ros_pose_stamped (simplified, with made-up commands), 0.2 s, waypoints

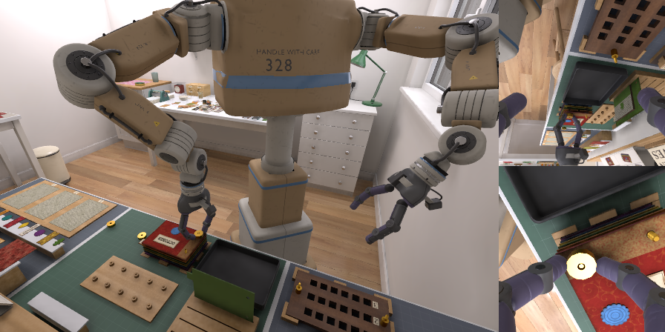R 207 -330 64, 0 0 -100, 44 -90 0, 23, tips 0 -20 146, 0 19 146. L 413 35 196, -21 -53 -82, 93 -37 0, 95, tips 0 56 146, 0 -55 147. Base. Camera 735 -343 560, -84 26 -48, 29 96 1
right_pose: {position: {x: 0.2072, y: -0.3298, z: 0.0641}, orientation: {x: -0.974, y: -0.225, z: 0.001, w: 0.002}}
right_gripper: {position: 0.0227}
right_thumb: {thumb_x: 0.0000, thumb_y: -0.0202, thumb_z: 0.1457}
right_index: {index_x: 0.0000, index_y: 0.0191, index_z: 0.1465}
left_pose: {position: {x: 0.4132, y: 0.0352, z: 0.1956}, orientation: {x: 0.791, y: 0.533, z: -0.248, w: 0.170}}
left_gripper: {position: 0.0946}
left_thumb: {thumb_x: 0.0000, thumb_y: 0.0557, thumb_z: 0.1460}
left_index: {index_x: 0.0000, index_y: -0.0554, index_z: 0.1467}
base: {forward: 0.0000, left: 0.0000, turn_left: 0.000}

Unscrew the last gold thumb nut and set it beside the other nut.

right_pose: {position: {x: 0.2064, y: -0.3293, z: 0.0636}, orientation: {x: -1.000, y: -0.008, z: 0.001, w: 0.003}}
right_gripper: {position: 0.0288}
right_thumb: {thumb_x: 0.0000, thumb_y: -0.0232, thumb_z: 0.1457}
right_index: {index_x: 0.0000, index_y: 0.0223, index_z: 0.1465}
left_pose: {position: {x: 0.4131, y: 0.0350, z: 0.1956}, orientation: {x: 0.791, y: 0.533, z: -0.248, w: 0.170}}
left_gripper: {position: 0.0951}
left_thumb: {thumb_x: 0.0000, thumb_y: 0.0559, thumb_z: 0.1460}
left_index: {index_x: 0.0000, index_y: -0.0558, index_z: 0.1466}
